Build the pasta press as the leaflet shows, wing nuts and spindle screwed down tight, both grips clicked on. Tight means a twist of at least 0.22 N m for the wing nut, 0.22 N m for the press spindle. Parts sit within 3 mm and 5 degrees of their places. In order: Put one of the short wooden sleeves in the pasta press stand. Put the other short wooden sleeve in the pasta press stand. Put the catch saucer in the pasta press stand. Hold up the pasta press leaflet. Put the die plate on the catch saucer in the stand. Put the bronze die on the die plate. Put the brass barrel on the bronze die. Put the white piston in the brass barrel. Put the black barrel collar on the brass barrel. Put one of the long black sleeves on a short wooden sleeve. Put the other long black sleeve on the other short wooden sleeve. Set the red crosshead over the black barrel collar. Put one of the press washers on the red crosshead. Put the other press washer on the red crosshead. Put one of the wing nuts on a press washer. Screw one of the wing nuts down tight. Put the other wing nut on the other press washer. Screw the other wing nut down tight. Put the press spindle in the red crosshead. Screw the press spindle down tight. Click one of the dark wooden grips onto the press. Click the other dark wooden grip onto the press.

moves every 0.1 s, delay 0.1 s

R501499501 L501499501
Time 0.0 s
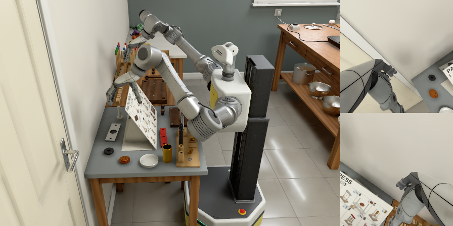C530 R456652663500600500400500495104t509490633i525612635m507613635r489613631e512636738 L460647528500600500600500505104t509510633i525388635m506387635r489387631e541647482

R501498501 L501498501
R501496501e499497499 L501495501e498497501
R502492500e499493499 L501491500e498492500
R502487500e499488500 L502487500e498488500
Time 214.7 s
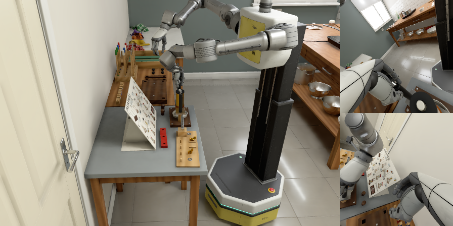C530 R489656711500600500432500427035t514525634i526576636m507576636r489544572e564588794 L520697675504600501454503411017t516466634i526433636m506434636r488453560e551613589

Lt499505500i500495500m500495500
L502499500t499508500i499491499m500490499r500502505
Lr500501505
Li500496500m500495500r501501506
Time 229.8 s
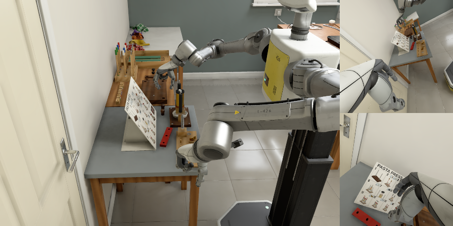C530 R500666603500600501402500517048t513519634i526583636m507583636r489544572e575638669 L526657423500600501554500416034t513484634i516414636m507453580r489457571e616573384

R501512500
R501526500
R502542501
R502551501
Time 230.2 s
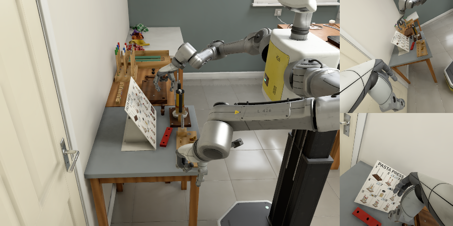C530 R500671603501600501402500517048t513519634i526583636m507583636r489544572e576640669 L526657423500600501554500416034t513484634i516414636m507453580r489457571e616573384

R502557500
R502558500e515527492
R502559501e515526491
R502559500499501501500e514526489
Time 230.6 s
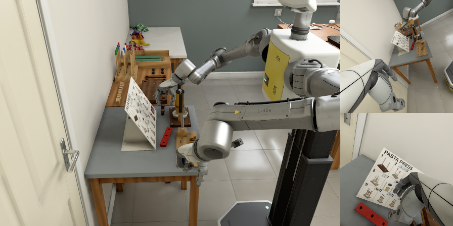C530 R500694603501600501402501517048t513519634i526583636m507583636r489544572e582651666 L526656423500600501554500416034t513484634i516414636m507453580r489457571e616573384

R502559500e513526487
R502558501
R501557501
R501553500
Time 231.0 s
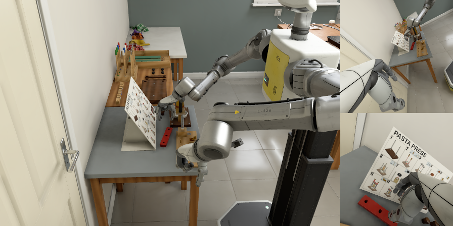C530 R500718603501600500402501518048t513519634i526583636m507583636r489544572e588662662 L526656423500600501554500416034t513484634i516414636m507453580r489457571e616573384

R501542500
R501529501e503510491
R501514501
hold
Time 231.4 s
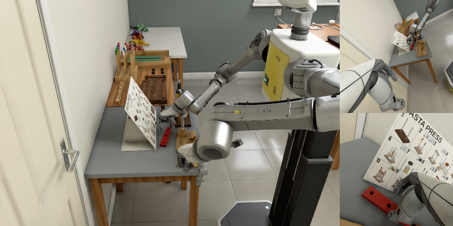C530 R500736603500600500402500518048t513519634i526583636m507583636r489544572e591669656 L526656423500600501554500416034t513484634i516414636m507453580r489457571e616573384

hold
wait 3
R500500500
hold
R500499500
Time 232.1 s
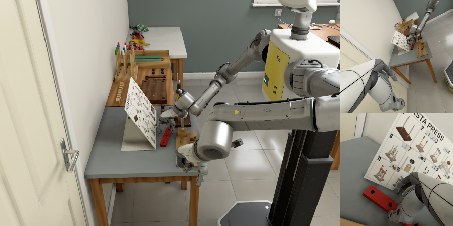C530 R500738602500600500402500518048t513519634i526583636m507583636r489544572e591669656 L526657423500600501554500416034t513484634i516414636m507453580r489457571e616573384

hold
hold
R501509501500501500500
R502517501500502500500
R502520501500502500500
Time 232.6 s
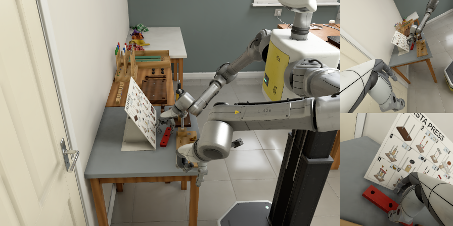C530 R500739602500600500402500519048t513519634i526583636m507583636r489544572e591670655 L526656423500600501554500416034t513484634i516414636m507453580r489457571e616573384

R501516501
R501509500
hold
hold
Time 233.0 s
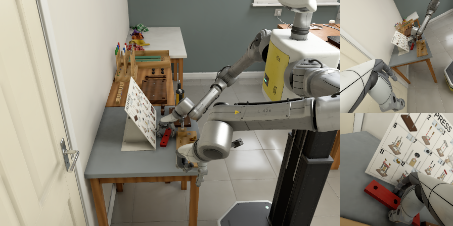C530 R500745602500600500402500520048t513519634i526583636m507583636r489544572e592673652 L526657423500600501554500416034t513484634i516414636m507453580r489457571e616573384

hold
Rt501506500i500496500m500496500
Rt501507500i500494500m500494500
Rt501507500
Rt501505500i500494500m500494500
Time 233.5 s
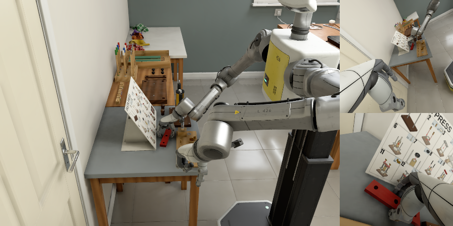C530 R500745602500600500402500520041t514523634i526580636m507580636r489544572e592673652 L526657423500600501554500416034t513484634i516414636m507453580r489457571e616573384

Rt500499500i500494500m500494500
Rt500499500i500494500m500494500
Rt500505499i500498499m500498499
Rt502516497i499496499m500496498r500500497
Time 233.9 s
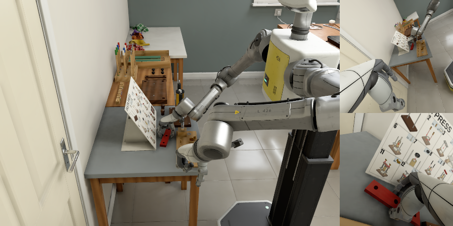C530 R500745602500600500402500520034t514523635i526574636m507574636r489544572e592673652 L526657423500600501554500416034t513484634i516414636m507453580r489457571e616573384

Rt503525494i499493498m500493497
Rt502525493i499490497m499490496r500500497
R501496501t502524493i499488497m499488496r500500497
R501491501t502523493r500500497
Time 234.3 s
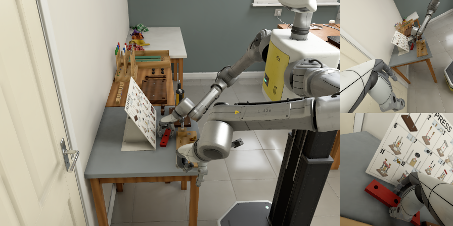C530 R501746602500600500402500520031t515527634i526574636m507574635r489544569e593673652 L526657423500600501554500416034t513484634i516414636m507453580r489457571e616573384

R500483501t502523493i498487497r500500497
R500475501t502523493r500500497
R500464501t502523494r500501497e492485512
R501454500t502523494r500501497e490481515
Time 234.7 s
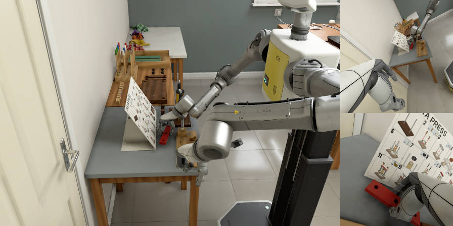C530 R500740602500600500402500521031t515527634i525574636m506574636r489544565e592671654 L526657423500600501554500416034t513484634i516414636m507453580r489457571e616573384

R501448500t502524493r500501497e489479515
R501445500t502524493i499488497e488479514
R500443501500499500500t502524493r500501498e487477513
R500444500t502524493e486477512
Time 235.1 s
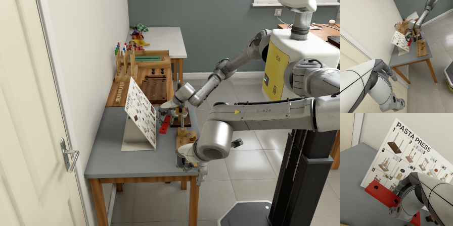C530 R500720602500600500402500521031t515527634i525574636m506574635r489545561e589663660 L526657423500600501554500416034t513484634i516414636m507453580r489457571e616573384

R500443500t502524493r500501499e485476510
R501444500500499499500t502524493e484476509
R500443501t502524493e483475508
R500444501t502524493e482474507
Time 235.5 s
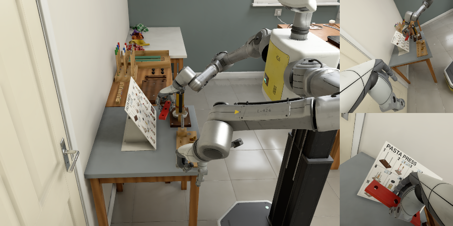C530 R500697602500600500402500519031t515527634i526573636m506574635r489546560e584654665 L526656423500600501554500416034t513484634i516414636m507453580r489457571e616573384

R500445500t502524493e482474506
R501448500t502524493e483476504
R501455501500499500500t502524493e485477503
R501466500t501524493
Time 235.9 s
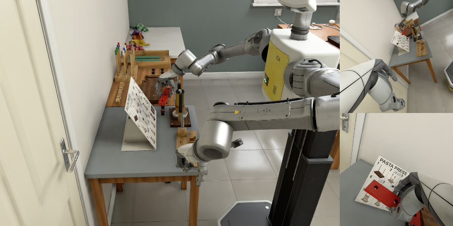C530 R500676602500600500402500519031t515527634i526573636m506574635r489546560e578644668 L526657423500600501554500416034t513484634i516414636m507453580r489457571e616573384

R501479501t501524493
R501490501t501524493m500489496
R501497501t501524493
Rt501524493
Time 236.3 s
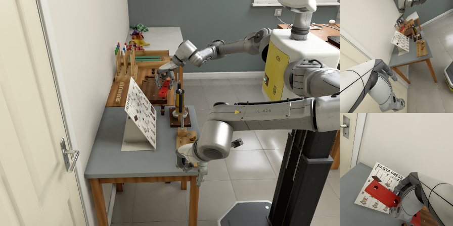C530 R500666602500600500402500518031t515527634i526573636m507574635r489546560e575639669 L526656423500600501554500416034t513484634i516414636m507453580r489457571e616573384

Rt501524493
Rt501524493 B497499496
Rt501524493 B487496486
Rt501524493 B473492471
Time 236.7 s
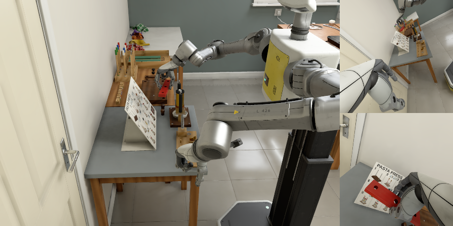C530 R501667603500600500402500519031t515527634i526573636m507574635r489546560e576639669 L525657424501600501554500416034t513484634i516414636m507453580r489457571e616573384

Rt501524493 B458488456
Rt501524493 B448485444
Rt501524493 B442484437
Rt501524493 B440483435
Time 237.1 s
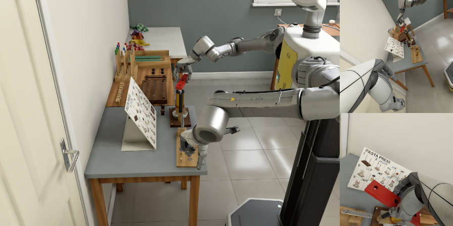C530 R530666628500600500405500532031t515527634i526573636m507574635r489546560e607638682 L530656447500600501542500409034t513484634i516414636m507453580r489457571e615573393

Rt501524493 B442484438
Rt501524493 B449486445
Rt501524493 B459489455
Rt501524493 B473492470
